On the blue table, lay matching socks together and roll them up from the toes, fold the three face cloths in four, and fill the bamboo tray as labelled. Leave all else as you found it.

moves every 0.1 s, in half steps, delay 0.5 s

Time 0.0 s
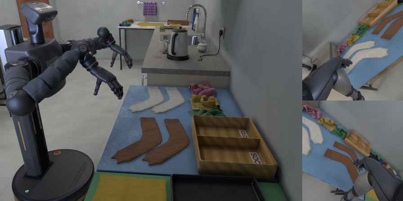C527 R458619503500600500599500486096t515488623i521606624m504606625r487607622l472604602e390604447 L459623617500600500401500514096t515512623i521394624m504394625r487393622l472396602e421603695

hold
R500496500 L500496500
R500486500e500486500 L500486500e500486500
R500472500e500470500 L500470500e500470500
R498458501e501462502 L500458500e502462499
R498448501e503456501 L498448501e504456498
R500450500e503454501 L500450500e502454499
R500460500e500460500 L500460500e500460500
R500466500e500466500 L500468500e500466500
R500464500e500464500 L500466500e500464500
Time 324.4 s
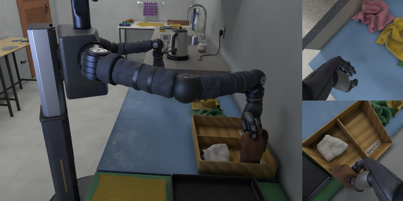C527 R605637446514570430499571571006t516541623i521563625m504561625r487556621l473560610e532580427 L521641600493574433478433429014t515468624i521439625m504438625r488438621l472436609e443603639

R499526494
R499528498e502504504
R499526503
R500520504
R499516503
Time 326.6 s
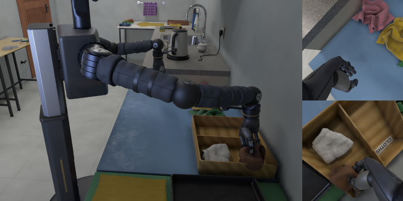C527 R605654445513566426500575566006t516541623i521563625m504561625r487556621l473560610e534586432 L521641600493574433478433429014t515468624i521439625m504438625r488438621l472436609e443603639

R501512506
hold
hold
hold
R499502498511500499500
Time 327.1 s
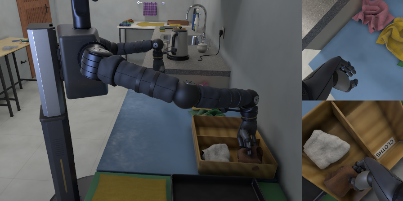C527 R605659450513567427501574567006t516541623i521563625m504561625r487556621l473560610e534589436 L521641600493574433478433429014t515468624i521439625m504438625r488438621l472436609e443603639

R499502498521502501500t500507497i499494499m500497499r500502500l500501500
R498502496525502501500t499495500i499499500m500502500r500506501l500505500
R497504499524502499500t499489501i500501500m500503500r500508501l500507500
R497504499524502499500t499484501i500505500m500508500r500511500l500507500
R497502499524502499500t499488501i500503500m500504500r500505500
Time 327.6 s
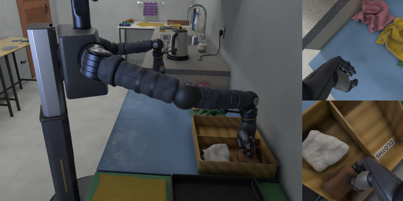C527 R605660451513569429501572570006t516541623i521563625m504561625r487556621l473560610e534590435 L521641600493574433478433429014t515468624i521439625m504438625r488438621l472436609e443603639

R500500500522502500500t499485500i500507500m500507500r500508500l500508499
R498502501520500499500t500493500i500503500m500503500r500503500l500505499
R499502503520500499500t500494500i500507500m500507500r500507500l500508500
R500502504520502499500t501499500m500504500
R501502502520502499500t500496500i500506500m500506500r500507500l500506500
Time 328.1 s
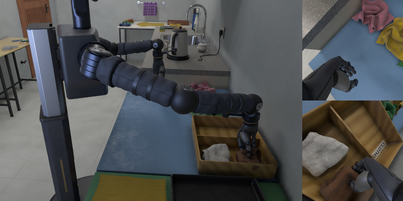C527 R605662451512583446503554584025t515527624i521567625m504567625r487567621l473568610e531591428 L521641600493574433478433429014t515468624i521439625m504438625r488438621l472436609e443603639

R501500502520502499500r500504500
R499500503520502499500t500493500i500506500m500506500r500506500l500506500
R499500503520500499500i500504500m500503500r500503500l500503500
R500498500522500500500t501493500i500504500m500504500r500504500l500504500
R502496499524502499500t501494500i500503500m500504500r500503500l500503500
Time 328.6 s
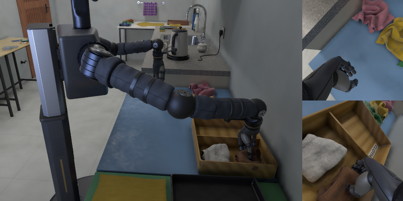C527 R605662452513591461504539592040t515519624i521574625m504574625r487574622l473577609e528593424 L521641600493574433478433429014t515468624i521439625m504438625r488438621l472436609e443603639

R502496499526502498500t501495500i500503500r500503500l500503500
R499496498529502499500t501495500i500503500m500503500r500503500l500503500e493506490
R499494498529502499500m500502500
R501494497526502498500t500498500
R499498498515500499500i500501500
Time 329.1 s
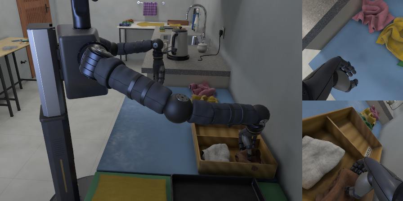C527 R605662454513597480505520598054t515511624i521580625m504580625r487581622l473583609e526595422 L521641600493574433478433429014t515468624i521439625m504438625r488438621l472436609e443603639

Rt500501500
hold
Rt501502501
hold
Rt500502500
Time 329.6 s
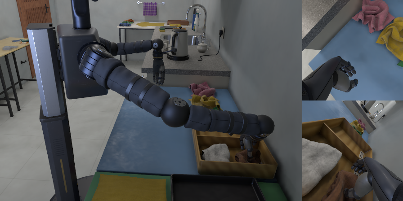C527 R605661454514599504507495600063t515506624i521584625m504584625r487584622l472587609e524597420 L521641600493574433478433429014t515468624i521439625m504438625r488438621l472436609e443603639

R500498500t500502500
R500492500
R500484500
R499472503
R499464503i500499500r500498500l500497500
R499460503500502500500t500505500i500497500m500499500r500494500l500494500
R496460502500504500500t500499500i500499500m500500501r500499500l500499500
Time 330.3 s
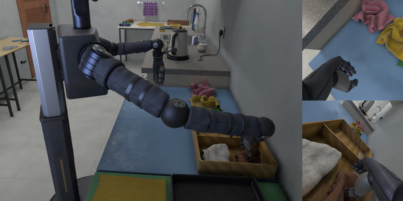C527 R605660454514599504506495600060t515509625i521584625m504584625r487584622l472587609e524597420 L521641600493574433478433429014t515468624i521439625m504438625r488438621l472436609e443603639

R495460503500504500500t500505500i500497500m500498500r500496500l500497500
R493462504500504500500t500499500i500501500m500499500r500503500l500503500
R490462503502506499500
R487462502502506499500l500503500
R484464504501506502500
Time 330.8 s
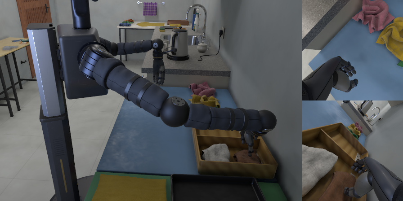C527 R605651455514599504508495600056t515512625i521582625m504584625r487580622l472582609e523594416 L521641600493574433478433429014t515468624i521439625m504438625r488438621l472436609e443603639

R484464504
R486470503500504500500e490480480
R490480503
R494490501500502500500
hold
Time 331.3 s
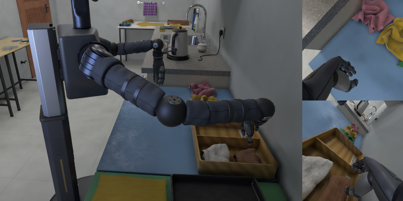C527 R602641456514599504513494599057t515511625i521583625m504583625r487583622l472586609e519590410 L521641600493574433478433429014t515468624i521439625m504438625r488438621l472436609e443603639

hold
hold
R492494511t500501500i500499500r500496500l500495500 L500494500504506498500t500507500i500493500m500493500r500493500l500493500
R481486523499502503500t500506500i500497500m500498500 L499488498507514496500
R470478538499506503500t500503500m500497500l500498500 L498484496511524495500
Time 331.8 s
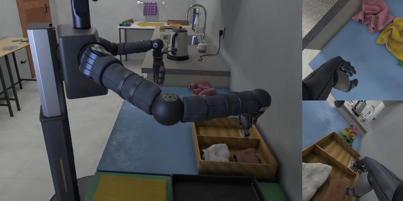C527 R599636456514599503515495599057t515511625i521583625m504583625r487583622l472586609e517587406 L521641600493574433478433429014t515468624i521439625m504438625r488438621l472436609e443603639

R464474548499506503500t500504500m500498500l500499500 L498480496514530493500
R460474554500506504500t500510499i500494500m500496500 L499478494516532492500
R462474553500508504500t500503500i500498500m500499500l500499500 L499478494514532493500
R462476553499506503500t500508499i500495500m500496500 L501480493514532493500
R463478555499506503500t500495500i500501500m500499500 L500480491516532492500
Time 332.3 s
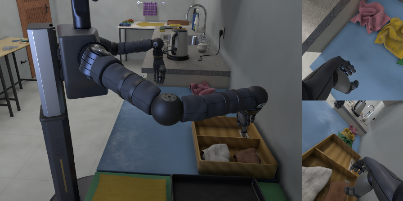C527 R595633462513599502518495598051t515515625i521581625m504581625r487580622l472581609e516586405 L521639600487578439467439428027t515474624i521432625m504432625r488431621l472430609e444601639

R464480557500506504500 L498480492516532492500
R464482557500506504500t500498500i500498500m500497500r500496500l500497500 L498480492514532493500t500504500i500496500m500496500r500496500l500496500
R466488556500506504500t500506500m500499500l500496500e512490510 L500482491514530493500t500506500i500494500m500494500r500494500l500494500
R467490558500506504500t500502500m500497500l500498500e513492512 L500484491513530491500
R468490557499506503500t500505500i500497500l500499500 L497484490510532488500
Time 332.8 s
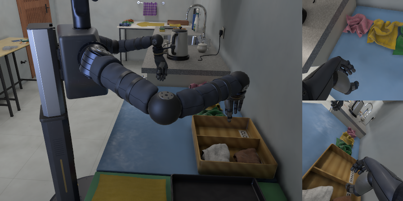C527 R584626477510600501524497597042t515520624i521577625m504577625r487579622l472581609e515584403 L521633598477587457441453434028t515474624i521432625m504432626r488431621l472429609e447598640

R469494558499506503500t500498500i500499500m500499500r500499500 L497484490509532487500
R467494559502506504500i500501500 L499484489506532486500
R469494558502506504500i500501500 L499486489506532486500
R472496559499506503500 L497486490506532486500
R473496561499506503500 L498486487506532486500
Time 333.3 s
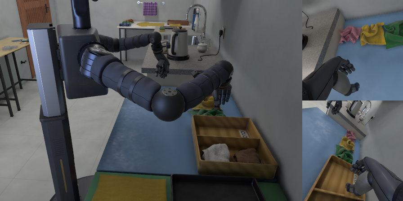C527 R576623491507600500529498596038t515521624i521574625m504575625r487576622l472578609e518583406 L520629597475593474422465448039t515480624i521426625m504426626r488425621l472424609e447596640

R471494562501506502500 L498488487505532484500
R473496561501506502500 L497488486505532484500
R473498561501506502500 L499488485506532486500
R475498562502506504500e525500545 L499488485506534486500
R475498562502504504500e525498550 L499488485506534486500
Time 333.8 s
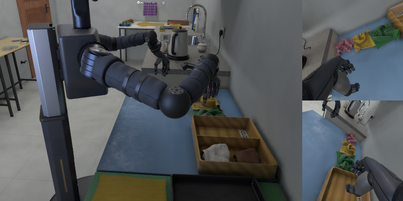C527 R567622509503600499536499593040t515519624i521574625m504574625r487575622l472577609e524584414 L520625594483598488405481476039t515480624i521426625m504426626r488425621l472424609e444594642

R477496561501504502500e524498546 L498490483504530487500
R481500550499504503500e519502542 L498492487503524489500e488494506
R487498536501504502500 L498494492503518492500
R494500519 L500496496502510495500
L500500496
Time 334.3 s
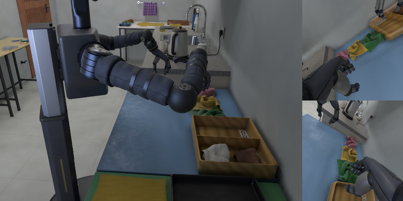C527 R560621524501600500540499592040t515519624i521574625m504574625r487575622l472577609e531585425 L520622591494600497400494504039t515480624i521426625m504426626r488425621l472424609e439594644

R499500498500500500500
L500500500
hold
B500500503
B500500507
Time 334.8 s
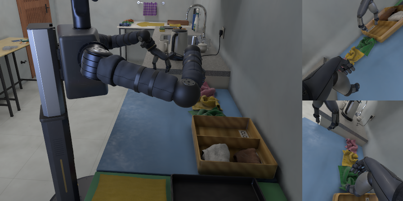C527 R557621533500600500542500591040t515519624i521574625m504574625r487575622l472577609e534586432 L520621589500600500402500518039t515480624i521426625m504426626r488425621l472424609e437593644

B500500509
B500500506
hold
hold
hold
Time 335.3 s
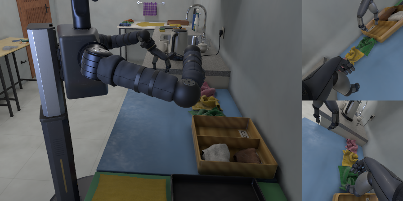C527 R556621534500600500541500591040t515519624i521574625m504574625r487575622l472577609e534586433 L519621590500600500401500516039t515480624i521426625m504426626r488425621l472424609e436593645

hold
hold
hold
hold
hold
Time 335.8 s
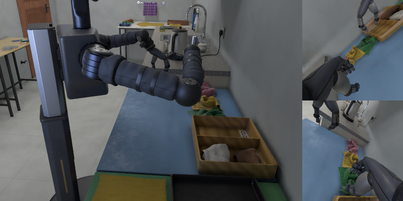C527 R556621535500600500540500591040t515519624i521574625m504574625r487575622l472577609e535586434 L519621590500600500401500515039t515480624i521426625m504426626r488425621l472424609e435593645

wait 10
B497500497
B485500488
B469501475
R492494493 L492494493 B457501464
L488492490 B454502462
B458501466
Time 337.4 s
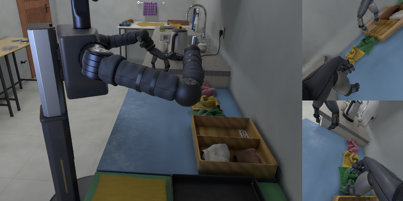C527 R556621534500600500541500591040t515519624i521574625m504574625r487575622l472577609e535586434 L519621590500600500401500516039t515480624i521426625m504426626r488425621l472424609e435593645

B469501476
B486500489
R508506507 L508506507 B498500501
B502500511
B501500519
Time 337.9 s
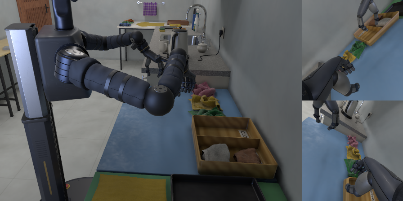C527 R537620511500600501551499586040t515519624i521574625m504574625r487575622l472577609e505586414 L507620570501600500404501527039t515480624i521426625m504426626r488425621l472424609e431593635

B500500526
R495496503 B499500533
L497500504 B500500539
B500500546
B500500552
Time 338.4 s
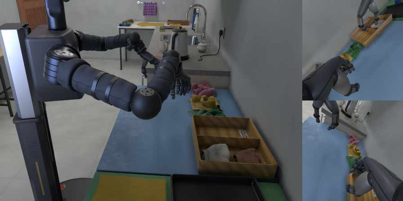C527 R536621512500600500551500586040t515519624i521574625m504574625r487575622l472577609e502586414 L505621572500600500404500527039t515480624i521426625m504426626r488425621l472424609e427593635

B500500558
R496498502 B500500563
B500500567
B500500571
B500500575
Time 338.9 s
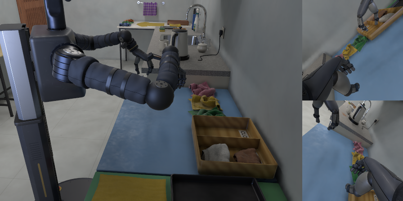C527 R531621537500600500534500594040t515519624i521574625m504574625r487575622l472577609e515586432 L489621590500600500400500509039t515480624i521426625m504426626r488425621l472424609e405593638

B500500579
L497498499 B500500581
B500500582
L498500501 B500500583
B500500583
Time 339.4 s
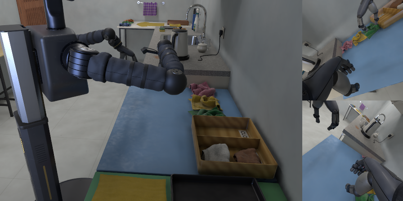C527 R516621571500600500508500600040t515519624i521574625m504574625r487575622l472577609e528586465 L462621611500600500402500482039t515480624i521426625m504426626r488425621l472424609e369593635

B500500583
B500500582
B500500580
B500500577
B500500574
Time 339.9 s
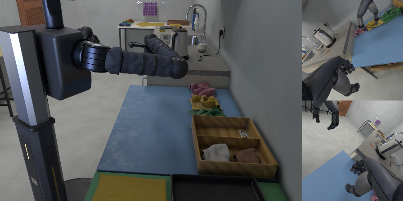C527 R488621604500600500477500597040t515519624i521574625m504574625r487575622l472577609e533586507 L425621625500600500412500452039t515480624i521426625m504426626r488425621l472424609e329593619

B500500570
L502498499 B500500566
B500500561
B500500555
R502500499 B500500549
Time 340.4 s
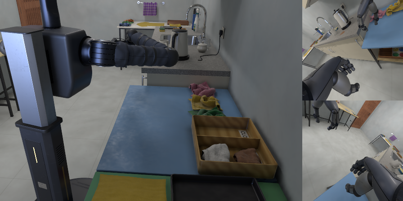C527 R457621624500600500452500588040t515519624i521574625m504574625r487575622l472577609e525586547 L390621628500600500428500431039t515480624i521426625m504426626r488425621l472424609e296593593

L502500499 B500500543
B500500536
B500500529
R502500499 B500500522
L503500501 B500500514
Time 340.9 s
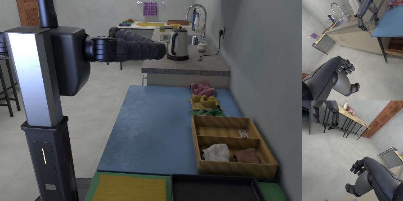C527 R426621635500600500432500573040t515519624i521574625m504574625r487575622l472577609e511586574 L360621622500600500447500415039t515480624i521426625m504426626r488425621l472424609e279593568

R504500500 B500500506
B504500501
B512500500
B523500500
B534500499
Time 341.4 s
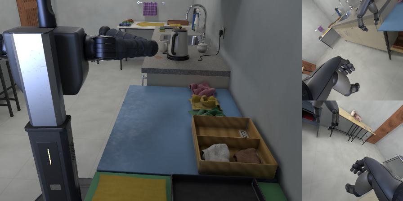C527 R414621637500600500426500567040t515519624i521574625m504574625r487575622l472577609e503586585 L350621619500600500454500411039t515480624i521426625m504426626r488425621l472424609e272593556

B544500499
B552500499
B558500499
B562500499
B565500499
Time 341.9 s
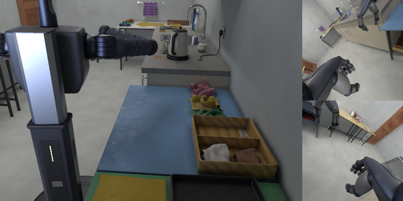C527 R414620648500600500426499567040t515519624i521574625m504574625r487575622l472577609e503586594 L349621630500600500454500411039t515480624i521426625m504426626r488425621l472424609e272593565

B566500499
B565500499
B562500499
B556500500
B549500500
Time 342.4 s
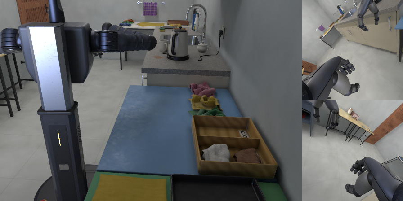C527 R413621681500600500426500567040t515519624i521574625m504574625r487575622l472577609e502586626 L348621663500600500454500411039t515480624i521426625m504426626r488425621l472424609e270593597

B541500500
B532500499
B522500499
B511500500
B502500498
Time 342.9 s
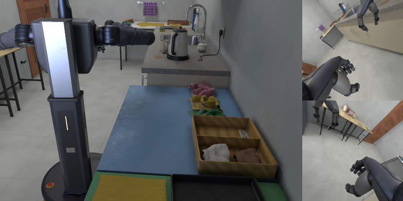C527 R412621711500600500426500567040t515519624i521574625m504574625r487575622l472577609e500586658 L347621693500600500454500411039t515480624i521426625m504426626r488425621l472424609e269593630

B499500494
B501500487
B502500480
B503500474
L504500503 B504500468
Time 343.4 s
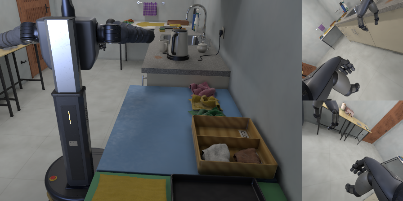C527 R412621721500600500426500568040t515519624i521574625m504574625r487575622l472577609e500586668 L347621703500600500454500411039t515480624i521426625m504426626r488425621l472424609e269593640

B504500463
B504500457
R502500499 B505500452
B506500447
R503500501 B506500442
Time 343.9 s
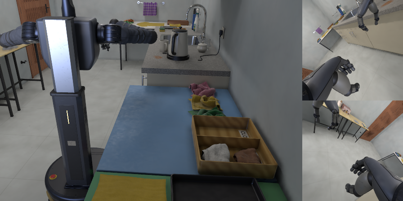C527 R424621719500600500433500574040t515519624i521574625m504574625r487575622l472577609e507586660 L359621708500600500445500416039t515480624i521426625m504426626r488425621l472424609e274593652

L502500499 B506500437
B507500433
B508500430
R502500499 B508500427
B508500423
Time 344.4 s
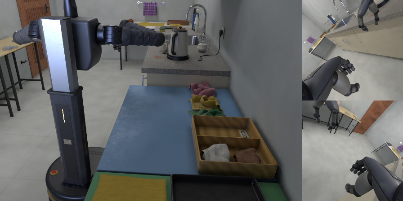C527 R448621715500600500447500585040t515519624i521574625m504574625r487575622l472577609e519586640 L381621715500600500432500427039t515480624i521426625m504426626r488425621l472424609e289593676

L502500499 B508499420
B509499418
B509499417
B509499416
B509499415
